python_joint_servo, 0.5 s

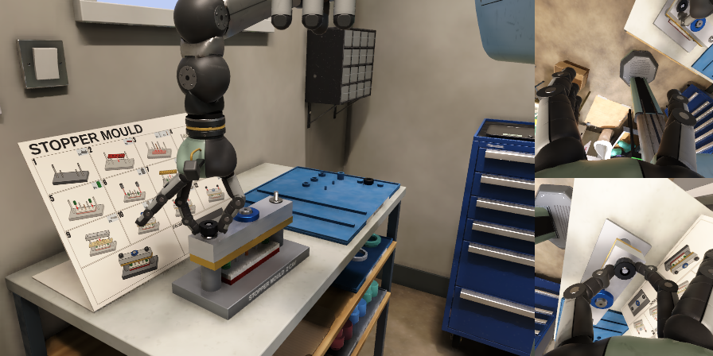R joints 83 -3 -106 66 -74 0 152, 541 51 142, 0 -1 -100, 99 13 0, 26, tips 0 -21 145, 23 104 128, 0 23 150, -23 103 128. L joints 151 50 -125 136 -74 35 -100, 372 242 446, 0 0 -100, 0 -100 0, 126, tips 0 76 145, 23 -74 147, 0 -74 147, -23 -74 147. Torso joints 929. Base. Camera 355 640 418, 14 -94 -31, -99 -15 1
right.servo_j([1.452, -0.049, -1.842, 1.143, -1.284, -0.006, 2.650])
right.gripper.move(0.026)
right.move_thumb(0.000, -0.021, 0.145)
right.move_index(0.023, 0.104, 0.128)
right.move_middle(0.000, 0.023, 0.150)
right.move_ring(-0.023, 0.103, 0.128)
left.servo_j([2.632, 0.866, -2.186, 2.375, -1.290, 0.619, -1.752])
left.gripper.move(0.126)
left.move_thumb(0.000, 0.076, 0.145)
left.move_index(0.023, -0.074, 0.147)
left.move_middle(0.000, -0.074, 0.147)
left.move_ring(-0.023, -0.074, 0.147)
torso.move(0.929)
base.move(0.000, 0.000, 0.000)

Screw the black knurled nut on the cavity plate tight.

right.servo_j([1.451, -0.045, -1.835, 1.140, -1.290, -0.007, 2.668])
right.gripper.move(0.013)
right.move_thumb(0.000, -0.021, 0.144)
right.move_middle(0.000, 0.019, 0.149)
right.move_ring(-0.023, 0.104, 0.128)
left.servo_j([2.632, 0.866, -2.185, 2.376, -1.289, 0.619, -1.751])
